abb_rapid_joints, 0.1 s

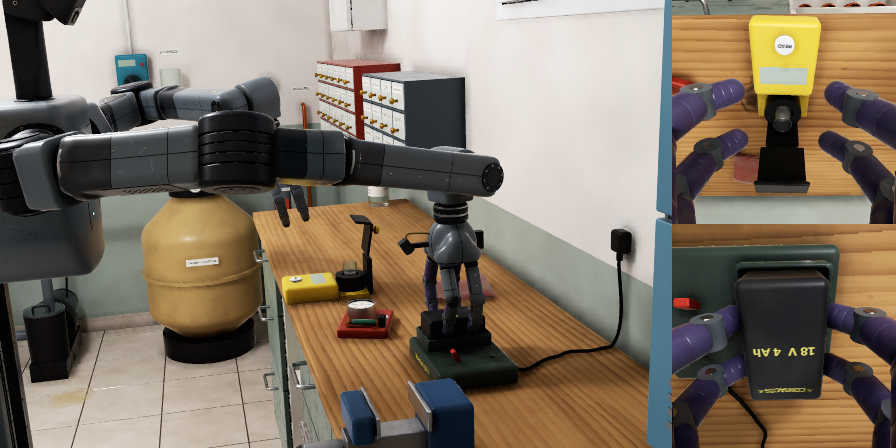R joints 98 35 -113 61 -75 77 113, 741 -211 80, 0 0 -100, 0 100 0, 56, tips 22 -38 175, 22 37 175, -22 38 175, -22 -37 176. L joints 113 75 -105 140 88 -84 -28, 520 230 199, 22 -1 -97, 4 100 0, 59, tips 22 39 176, 22 -39 176, -22 -39 176, -22 40 176. Torso joints 648. Camera 322 -1485 578, 16 96 -23, 98 -18 -5
T_ROB_R: MoveAbsJ [98.1,34.6,-113.0,61.2,-75.1,77.4,113.3], vmax, fine, tool0;
T_ROB_R: g_MoveTo 55.7;
T_ROB_R: Set_thumb [22.1,-37.7,175.3];
T_ROB_R: Set_index [22.1,37.2,175.2];
T_ROB_R: Set_middle [-22.1,37.5,175.2];
T_ROB_R: Set_ring [-22.1,-37.4,175.5];
T_ROB_L: MoveAbsJ [113.1,75.3,-105.3,139.6,87.7,-84.3,-27.9], vmax, fine, tool0;
T_ROB_L: g_MoveTo 59.3;
T_ROB_L: Set_thumb [22.1,39.3,176.4];
T_ROB_L: Set_index [22.1,-39.2,175.9];
T_ROB_L: Set_middle [-22.1,-39.5,176.1];
T_ROB_L: Set_ring [-22.1,39.5,176.0];
Set_torso [648.2];

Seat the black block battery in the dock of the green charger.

T_ROB_R: MoveAbsJ [98.2,34.7,-113.0,61.3,-75.1,77.3,113.4], vmax, fine, tool0;
T_ROB_R: g_MoveTo 51.7;
T_ROB_R: Set_thumb [22.1,-38.7,175.3];
T_ROB_R: Set_index [22.1,38.2,175.2];
T_ROB_R: Set_middle [-22.1,38.6,175.2];
T_ROB_R: Set_ring [-22.1,-38.4,175.5];
T_ROB_L: g_MoveTo 59.7;
T_ROB_L: Set_thumb [22.1,39.5,176.4];
T_ROB_L: Set_index [22.1,-39.6,176.0];
T_ROB_L: Set_middle [-22.1,-40.0,176.2];
T_ROB_L: Set_ring [-22.1,39.6,176.6];
